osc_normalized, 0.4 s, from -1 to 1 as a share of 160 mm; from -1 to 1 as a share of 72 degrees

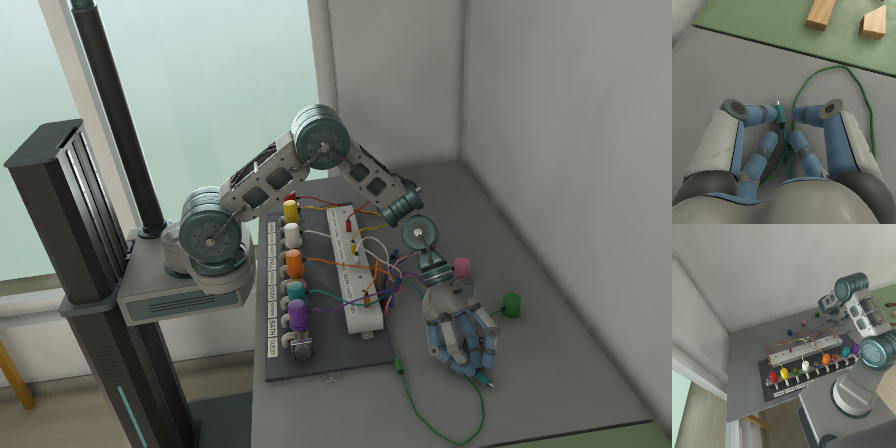R 574 -358 18, 18 -65 -74, -82 31 -48, 31, tips 0 -27 157, 27 0 157, 0 23 156, -26 0 157. Base. Camera 291 -1046 782, 7 85 -52, 98 -14 -10

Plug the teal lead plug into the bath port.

[0.018, -0.039, 0.057, 0.000, 0.000, 0.000, 0.50, 0.000, 0.000, 0.000, 0.000, 0.000, 0.000, 0.000, 0.022, 0.006, 0.000, 0.000, 0.000, 0.000, 0.000, 0.000]
